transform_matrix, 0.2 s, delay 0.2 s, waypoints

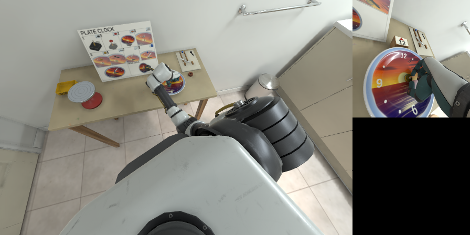R 501 -318 885, -1 0 -100, 51 -86 0, 6, tips 12 32 106, 18 61 107, 6 45 63, -10 42 56, -22 42 51. Base. Head -35 65. Camera 41 -39 1505, 34 -24 -91, -57 -82 0
matrix: 0.859 0.512 -0.005 0.501 0.512 -0.859 -0.001 -0.318 -0.005 -0.002 -1.000 0.885; gripper: 0.006; thumb: 0.012 0.032 0.106; index: 0.018 0.061 0.107; middle: 0.006 0.045 0.063; ring: -0.010 0.042 0.056; little: -0.022 0.042 0.051
base: 0.000 0.000 0.000
head: -0.610 1.133

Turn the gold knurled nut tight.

matrix: 0.925 0.379 -0.005 0.503 0.379 -0.925 0.001 -0.315 -0.004 -0.003 -1.000 0.885; gripper: 0.000; thumb: 0.023 0.043 0.100; index: 0.020 0.051 0.102; middle: 0.006 0.044 0.063; ring: -0.010 0.043 0.056; little: -0.021 0.042 0.051
base: 0.000 0.000 0.001
head: -0.607 1.131
